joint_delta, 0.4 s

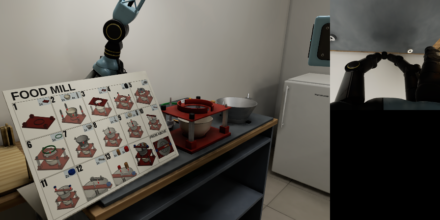R joints 9 57 12 89 -35 18 -47, 885 -20 147, 33 -3 -95, 24 97 6, 13, tips 0 -21 175, 30 110 169, 0 15 178, -30 99 174. Torso joints 687. Base. Camera 175 722 393, 47 -83 -29, -87 -49 0

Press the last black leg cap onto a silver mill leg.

R435431371626558449675487t500508497i500492504m500488495r500496501 B500500500
